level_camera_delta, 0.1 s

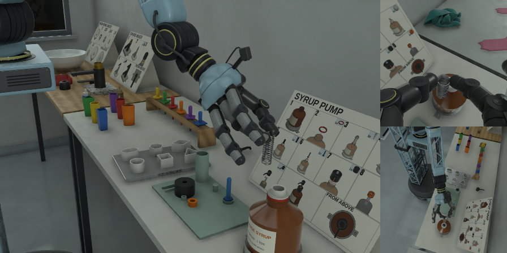R 157 299 764, 68 60 -42, -53 1 -85, 16, tips 0 -21 175, 30 94 176, 0 18 177, -30 95 176. Camera 576, 0 36 93, 100 0 0

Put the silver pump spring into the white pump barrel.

R515504465497513497485t500509497m500487495r500500500
